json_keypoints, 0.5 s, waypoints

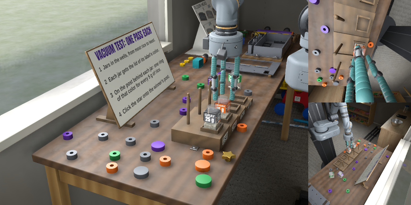R 345 169 126, 0 0 -100, -36 -93 0, 45. Base. Camera -234 1090 590, 63 -65 -42, -73 -68 -4
{"arm": {"points": [345.4, 169.7, 245.8, 357.1, 199.9, 125.8, 333.7, 139.1, 125.9]}, "base": [0.0, 0.0, 0.000]}

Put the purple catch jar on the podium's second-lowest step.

{"arm": {"points": [400.3, 102.4, 269.6, 412.4, 132.7, 149.7, 389.1, 71.9, 149.6]}, "base": [0.1, -0.3, 0.000]}
